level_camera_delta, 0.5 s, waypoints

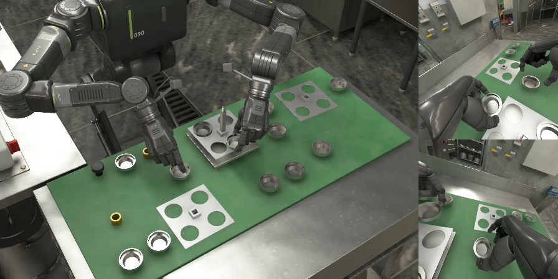R -76 999 898, 32 94 10, 30 0 -95, 44, tips 15 6 124, 15 87 125, 6 43 74, -10 40 66, -21 39 59. L 83 975 941, -33 94 -2, -4 1 100, 33, tips 15 -12 124, 15 -77 125, 6 -44 66, -10 -41 58, -22 -41 53. Base. Camera 1079, 1 72 70, 100 -1 0

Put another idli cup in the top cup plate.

R499504496500500500499t500500500i500500500m500500499r500500500l500500501 L521511570501500501485t500492499i501507499m500500499r499498499l500500500 B500500500
